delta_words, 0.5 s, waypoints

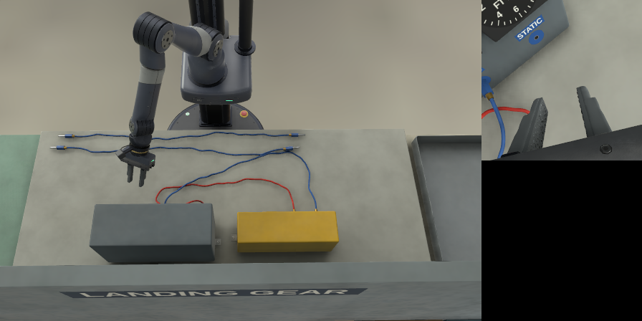R -365 1448 612, -20 80 -57, -92 5 38, 36. Base. Camera 1547, 1 90 43, 100 -1 0

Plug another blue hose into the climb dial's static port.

R left 119 down 6 away 77 tipaway 5 cw 33 tipleft 2 B500500500
